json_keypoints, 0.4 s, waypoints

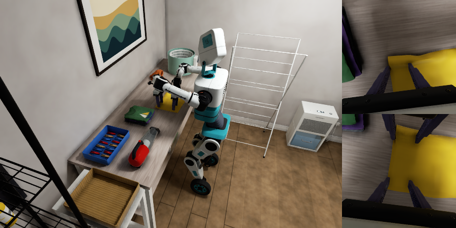R 331 8 34, 7 -1 -100, 2 -100 1, 61. L 471 13 35, -7 -2 -100, 3 -100 2, 60. Base. Camera -175 1373 1111, 29 -73 -62, -93 -37 0
{"right": {"points": [322.3, 9.7, 154.1, 330.1, 48.4, 33.9, 332.0, -32.1, 35.1]}, "left": {"points": [479.4, 14.8, 154.6, 472.4, -27.5, 35.5, 470.2, 52.9, 34.3]}, "base": [0.0, 0.0, 0.000]}

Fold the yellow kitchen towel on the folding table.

{"right": {"points": [322.7, 11.2, 143.5, 330.5, 49.9, 23.2, 332.4, -30.7, 24.4]}, "left": {"points": [479.8, 16.3, 144.4, 472.7, -26.0, 25.3, 470.6, 54.5, 24.1]}, "base": [0.0, 0.1, 0.000]}
